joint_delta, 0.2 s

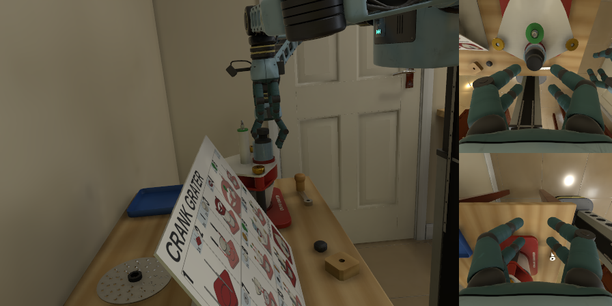R joints 90 68 -120 120 -106 65 56, 373 -271 126, 0 0 -100, -100 0 0, 35, tips 18 -26 131, 19 26 132, -19 27 131, -19 -26 131. L joints 83 6 -87 92 -97 93 -5, 397 -66 259, 0 1 -100, -1 -100 -1, 43, tips 19 30 131, 19 -30 131, -19 -30 131, -19 30 131. Torso joints 811. Base. Camera 485 810 414, 2 -96 -27, -99 1 -10

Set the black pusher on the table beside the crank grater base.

R499501499500499499500499t500499500i500500500m500500500r500500500 L498501498503497497502501t500501500i500499500m500499500r500500500 B500500500
